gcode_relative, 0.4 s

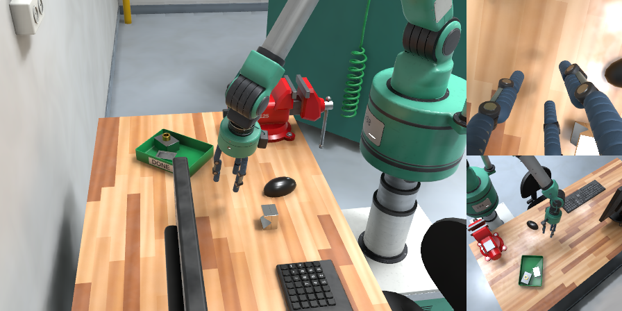R 687 283 91, 8 -26 -96, -60 -78 16, 54. Camera 859 1333 894, -14 -81 -57, -99 15 3

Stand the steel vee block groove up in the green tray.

G91 G1 X-34.7 Y61.8 Z-4.7 A8.8 B19.7 C2.8 S54.3
